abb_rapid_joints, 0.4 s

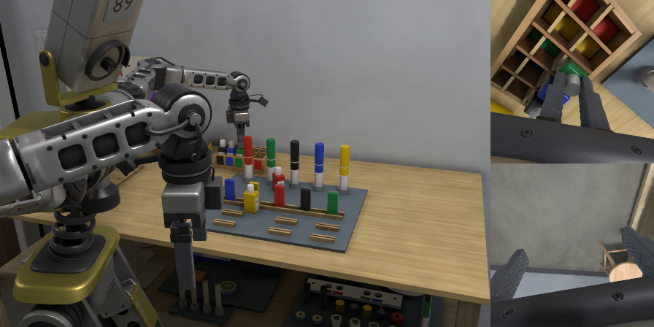R joints 9 110 12 120 118 -98 32, 301 -364 1127, 0 0 -100, 0 100 0, 110. L joints 74 94 -88 70 -84 78 -14, 295 658 911, 0 0 -100, 19 -98 1, 18. Torso joints 425. Base. Camera 423 -987 1524, -7 92 -38, 100 6 -4
T_ROB_R: MoveAbsJ [9.3,109.7,12.4,119.7,118.1,-98.4,32.4], vmax, fine, tool0;
T_ROB_R: g_MoveTo 110.0;
T_ROB_L: MoveAbsJ [73.8,94.2,-87.6,69.6,-83.7,77.5,-14.3], vmax, fine, tool0;
T_ROB_L: g_MoveTo 17.8;
Set_torso [424.9];
Set_base [0.0,0.0,0.0];

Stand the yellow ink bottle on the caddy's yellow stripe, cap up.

T_ROB_L: MoveAbsJ [73.7,94.2,-87.5,69.9,-84.2,77.6,-13.9], vmax, fine, tool0;
T_ROB_L: g_MoveTo 32.8;
Set_base [-0.2,0.0,0.0];
